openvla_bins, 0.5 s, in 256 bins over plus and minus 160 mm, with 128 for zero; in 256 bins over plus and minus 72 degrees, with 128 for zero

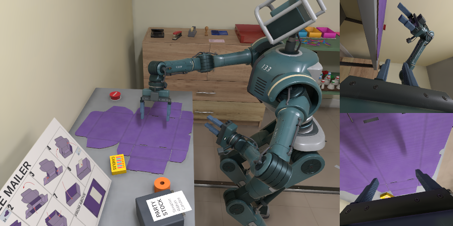R -63 18 1206, -5 98 21, 99 8 -11, 100. L 169 38 1214, -70 -54 47, 15 -76 -64, 34. Base. Camera 739, 1 -84 -54

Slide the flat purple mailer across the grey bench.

125 165 155 128 129 128 232 128 128 128 128 128 128 78 128 128 128
